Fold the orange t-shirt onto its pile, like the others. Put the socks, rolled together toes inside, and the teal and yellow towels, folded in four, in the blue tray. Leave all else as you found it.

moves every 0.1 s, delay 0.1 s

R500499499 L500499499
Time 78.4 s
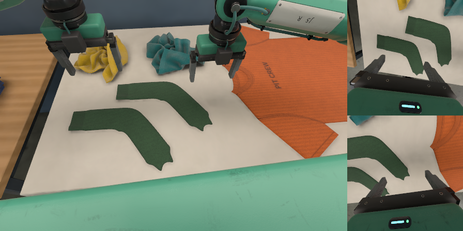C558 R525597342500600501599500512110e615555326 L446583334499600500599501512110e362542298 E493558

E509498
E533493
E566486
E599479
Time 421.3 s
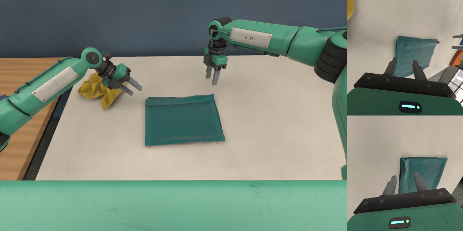C557 R539643386500597475531476408049e596567329 L457643369558582500582442499044e367606296 E500557

hold
R500499498500499500505 L501500499500500500505
R499502495501493501500 L506502497500500503500
R498505491503487502505 L510505496500499506506
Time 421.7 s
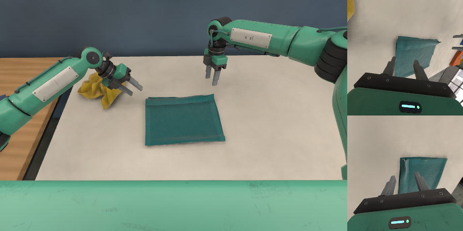C557 R539643385500597475533477408054e596567329 L458644369557582500582443499049e367606296 E500557

R497506489503484503500 L512506496500499508500
R497506489503483502505 L513507496500499509505
R497506489503483502500 L512507496500499509500
R496507489503482502505e502500499 L512507495499500508506
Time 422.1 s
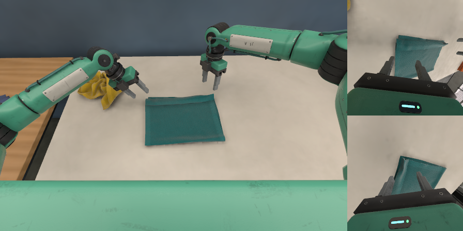C557 R537646381503598480554482418064e598568328 L463647367547588500588453500060e371606300 E500557

R496507489502483502500 L511506496500500508500
R496506490502483502505 L512507496500499508505
R496505490503483503500 L512507495500499508500
R496506489503483503505 L512506495500499508506
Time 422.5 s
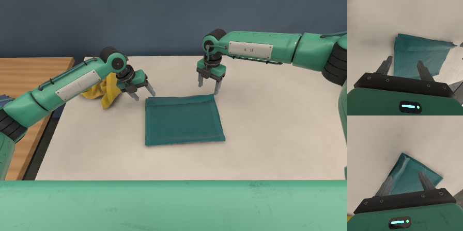C557 R535649377504599485574487435074e600567327 L468650366536593500593464501071e376606304 E500557

R496506489503483502500 L511506495500499508500
R496506489503483502505 L512506496500500508505
R495506489503483502500 L511507496500500509500
R495507490503483502505 L512506496500499509506
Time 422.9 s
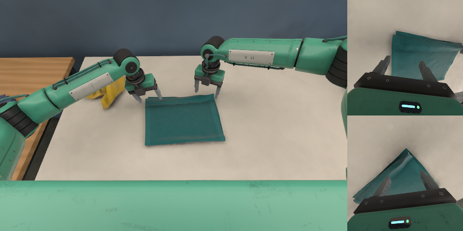C557 R533652373504599490589492455084e602568326 L472653364524597501597476502082e382606309 E500557

R495506490503483502500 L512506495499499508500
R496506489503483503505 L511506495499499508505
R496505489502484503500 L511506496500500508500e518497511
R495505489502484502505 L511506496500500508506
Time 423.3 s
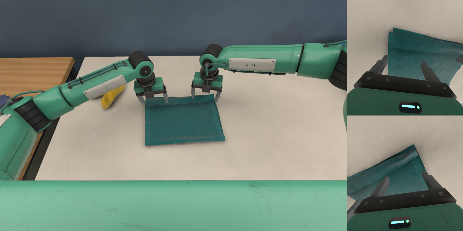C557 R531655369502600496598497479094e604570325 L477656363512599500599488503093e390606314 E500557

R495506490503483502500 L511506496500499508500
R495507490503484502500 L510507495500499508500
R497509494502490501500 L508509497
R497512498 L504511500
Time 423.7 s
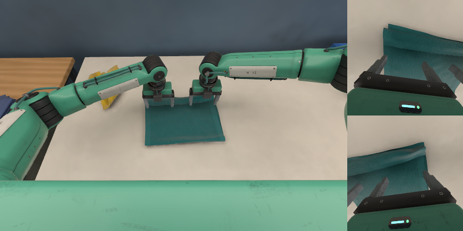C557 R529659365500600500600500503099e605571323 L482660361500600500600500504099e398606318 E500557

R497513500 L502512500
R497512500 L502513500
R498512500 L502513500
R498512500 L502511500
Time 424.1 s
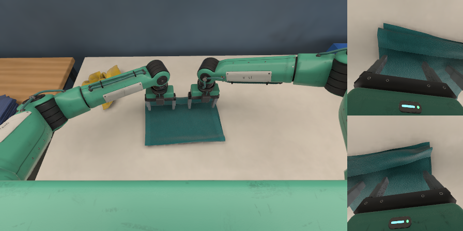C557 R528665365500600500600500504099e604574324 L483666362500600500600500504099e400608318 E500557

R499507500 L502507500
hold
R500499499
hold
hold
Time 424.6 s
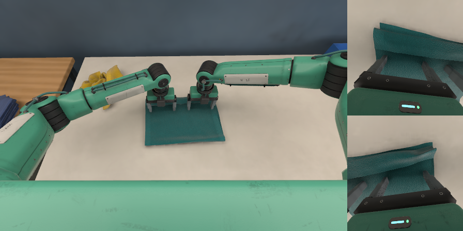C557 R528667366500600500600500504099e603576324 L484668362500600500600500504099e401610317 E500557

hold
hold
R499499500
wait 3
R499500505 L499500505
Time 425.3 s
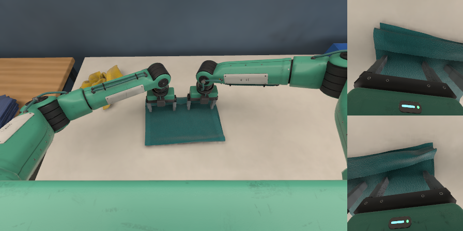C557 R528668366500600500600500504099e603576324 L484668362500600500600500504099e401610317 E500557

R499501512 L499500512
R499500514 L499500514
R499499513 L499500513
R499499512 L499499512
